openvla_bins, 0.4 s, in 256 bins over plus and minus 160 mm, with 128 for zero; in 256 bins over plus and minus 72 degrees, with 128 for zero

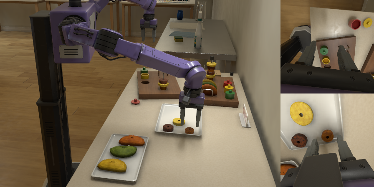R 200 115 1268, -1 92 39, 98 9 -20, 50. L 51 -326 1900, 1 91 43, 96 11 -26, 56. Base. Camera 649, 1 -92 -39

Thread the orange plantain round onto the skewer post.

128 134 131 128 128 128 124 128 128 128 128 128 128 152 128 128 128
